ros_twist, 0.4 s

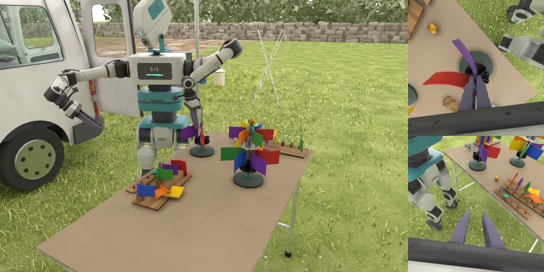R 475 -235 1002, -22 67 -71, 95 31 0, 31. L 296 257 950, -8 15 -98, -88 -48 0, 5. Base. Camera 1844 446 1527, -92 -9 -38, -9 100 -1

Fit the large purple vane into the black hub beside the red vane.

right_twist: {linear: {x: 0.000, y: 0.000, z: 0.000}, angular: {x: 0.00, y: 0.00, z: 0.00}}
right_gripper: {position: 0.031}
left_twist: {linear: {x: -0.001, y: 0.000, z: -0.021}, angular: {x: 0.00, y: 0.00, z: 0.00}}
left_gripper: {position: 0.000}
cmd_vel: {linear: {x: 0.000, y: 0.000}, angular: {z: 0.000}}
